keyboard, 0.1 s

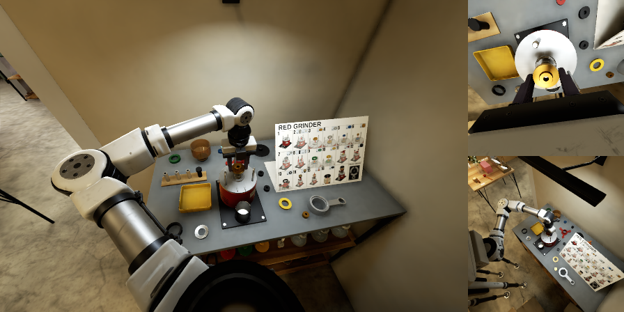R 15 454 418, 0 100 -1, 98 0 18, 48. Base. Head 4 44. Camera 632, 0 69 72, 100 0 0

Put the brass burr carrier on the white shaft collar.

> f2 w1 x10
